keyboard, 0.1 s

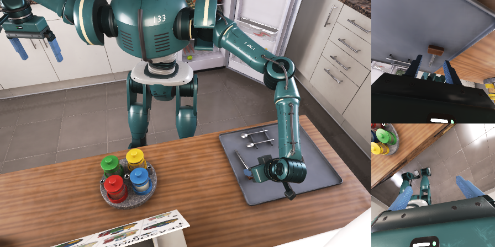R -466 410 676, 0 100 0, -99 0 13, 110. L 229 736 455, -20 82 53, -93 0 -36, 54. Base. Camera 785, -1 73 68, 100 2 0

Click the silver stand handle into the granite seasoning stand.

L> f7 w1
